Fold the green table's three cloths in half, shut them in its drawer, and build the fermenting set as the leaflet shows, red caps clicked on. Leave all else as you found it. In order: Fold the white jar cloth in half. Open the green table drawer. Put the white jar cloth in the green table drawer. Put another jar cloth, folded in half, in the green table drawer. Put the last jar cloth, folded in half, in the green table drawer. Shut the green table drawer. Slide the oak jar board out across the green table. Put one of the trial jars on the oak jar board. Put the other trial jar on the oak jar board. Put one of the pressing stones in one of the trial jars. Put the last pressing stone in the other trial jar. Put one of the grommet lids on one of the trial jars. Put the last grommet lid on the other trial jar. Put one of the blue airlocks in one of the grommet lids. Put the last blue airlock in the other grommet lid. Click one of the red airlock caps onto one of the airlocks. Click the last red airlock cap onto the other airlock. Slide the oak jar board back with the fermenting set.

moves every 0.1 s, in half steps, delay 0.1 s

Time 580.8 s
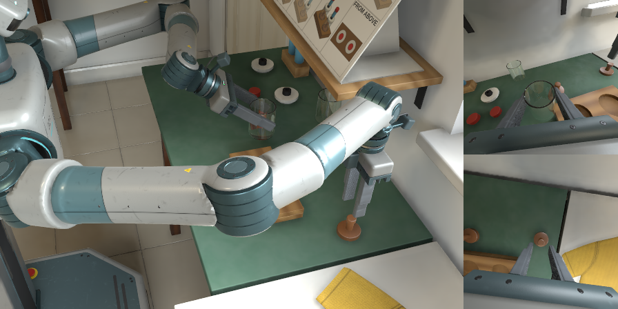C541 R569710444500600500526500404040e504643388 L528705515582557506507500400067e464670594

L491498417500512500500
L504498412500512500500
L509498409500512500500
L512498408500512500500e534500434
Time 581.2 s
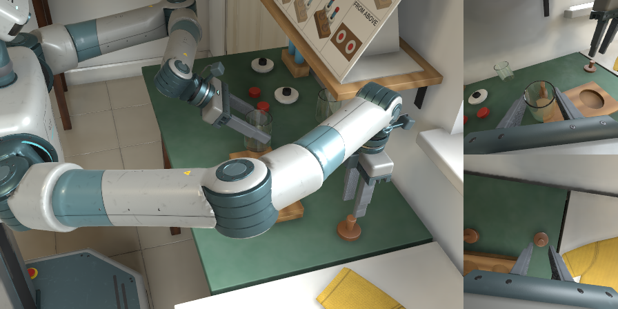C541 R569710444500600500526500404040e504644388 L526705503582557501502500400067e468670586

L512498408498512499500e532502434
L511500410498512499500e527498435
L511502410498512499500
L511502410500512500500
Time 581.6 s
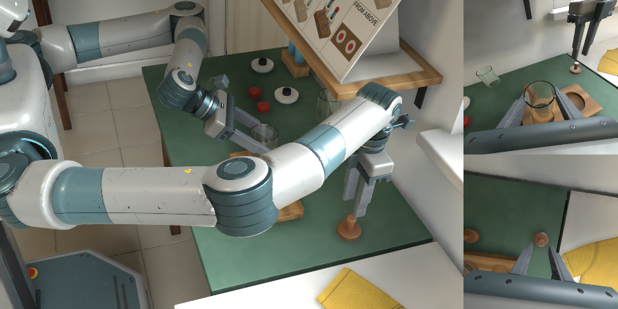C541 R569710444500600500526500404040e504643388 L529705488582558496495500400067e474670575

R498496501 L511500412500512500500
L509500426
L508504446
L506506460
